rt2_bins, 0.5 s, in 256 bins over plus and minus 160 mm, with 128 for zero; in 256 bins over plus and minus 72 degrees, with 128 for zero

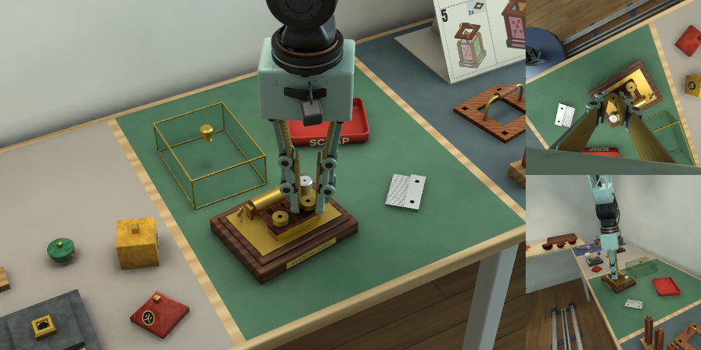R 551 -426 85, 0 0 -100, 85 -52 0, 22. Camera 942 328 862, -30 -69 -66, -91 42 -4

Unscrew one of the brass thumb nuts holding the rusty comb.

0 128 128 128 128 128 201 255
